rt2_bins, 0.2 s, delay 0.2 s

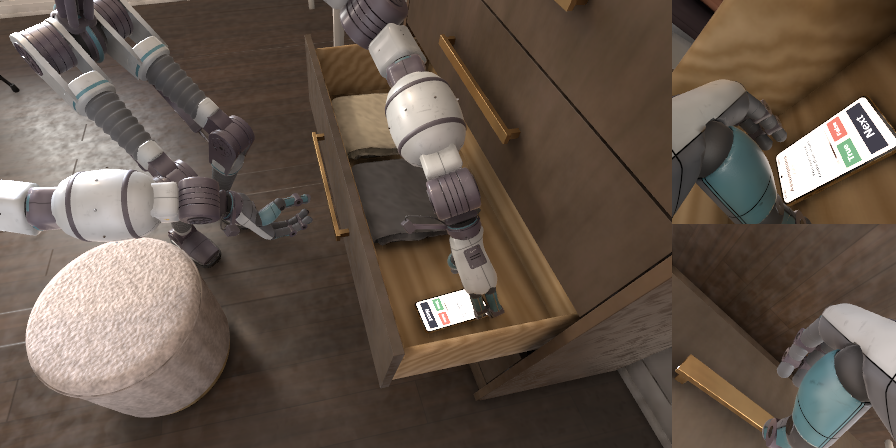R 487 -2 488, 50 87 -7, -3 -6 -100, 50, tips 21 22 153, 30 93 154, 5 93 154. L 907 45 450, 13 21 -97, -82 57 1, 91, tips 21 -2 153, 30 -113 155, 6 -114 154. Camera 869 -420 1231, -32 47 -82, 83 56 -1

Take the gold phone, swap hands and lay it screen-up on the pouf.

0 128 128 128 128 128 128 147 128 128 128 128 128 128 128 128 128 124 114 130 117 136 122 59 128 128 128 128 128 128 128 128 128
